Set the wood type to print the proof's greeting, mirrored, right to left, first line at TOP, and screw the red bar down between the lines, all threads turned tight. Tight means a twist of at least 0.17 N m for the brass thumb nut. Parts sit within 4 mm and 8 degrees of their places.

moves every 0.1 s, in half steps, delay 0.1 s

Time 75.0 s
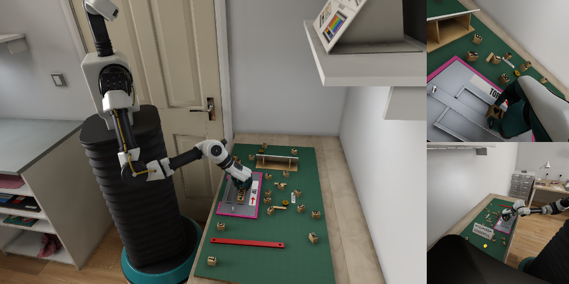C532 R511686458500600500597500478011t516528624i515564625m506545563r490543556l478542551e409647446

Ri500503500
hold
Ri500501500m500499505r500499502l500499501
Ri500502500m500499506r500498506l501498505
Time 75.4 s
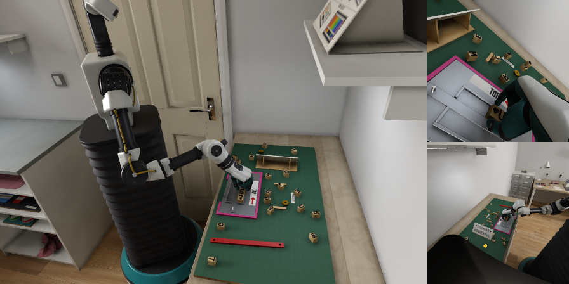C532 R511686458500600499597500478016t516525624i515567625m506545563r490543556l478542551e409647446

R500492502m500500506r500498504l500499504
R500484502t500499500m500500504r500498507l501498504
R500474502m500501504l501499504
R500466500500502500500m500500502r500499505l501499504
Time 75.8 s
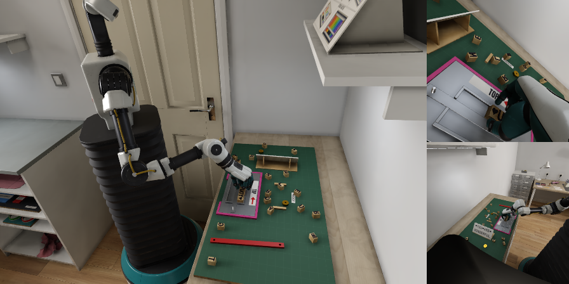C532 R512685458500600500597500478017t516524624i515569625m507544570r490540562l478539556e409647446

R504468496502512498500m500500502r500500502l500500502
R509476489504526498500m500500502r500500501l500500501
R515488481508546498500l500500501
R520494471512566495500m500500502
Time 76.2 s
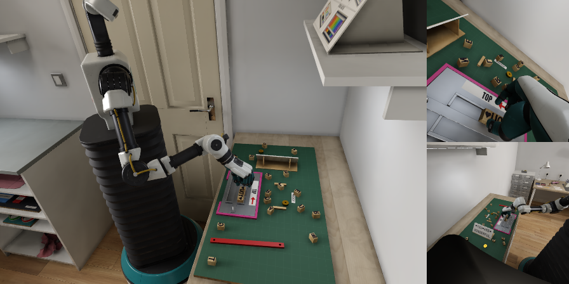C532 R513680456501600501594499467018t516524624i515569625m507544573r490540566l479539559e411646444

R526498462511582491500
R527498458511592489500
R529498458511598487500
R529498458509600485500
